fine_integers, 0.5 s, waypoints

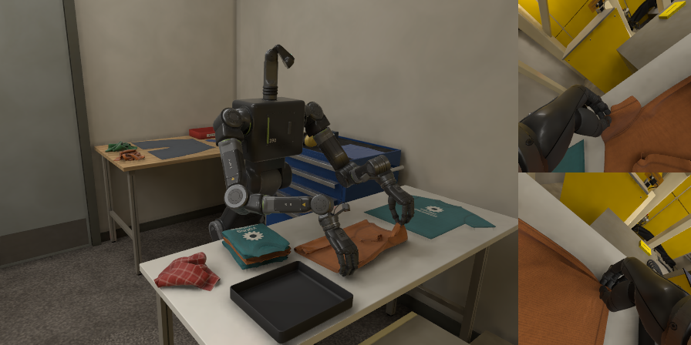R 582 -127 813, 0 0 -100, 100 0 0, 1, tips 17 47 117, 21 62 123, 5 65 123, -12 67 122, -28 69 110. L 575 166 905, 13 0 -99, -99 0 -13, 0, tips 16 -43 122, 20 -57 125, 4 -55 124, -12 -51 122, -28 -54 109. Base. Camera 1323 -1035 1482, -77 57 -29, 59 81 2
58226,-12709,81309,22144,22239,14,106,1687,4730,11729,2093,6186,12315,459,6485,12294,-1241,6718,12177,-2781,6920,10951,57519,16614,90507,-21575,21521,-1371,0,1556,-4253,12240,2044,-5651,12544,427,-5499,12388,-1245,-5141,12167,-2763,-5357,10916,0,0,0

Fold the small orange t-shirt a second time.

57499,-12720,81283,22146,22240,1,0,1764,5706,11423,2021,4831,12038,430,5671,12219,-1240,5940,12179,-2789,6149,10954,57495,16643,90498,-21573,21515,-1371,0,1671,-5069,11930,2009,-4960,12310,433,-5376,12328,-1246,-5217,12167,-2755,-5353,10917,8,2,0
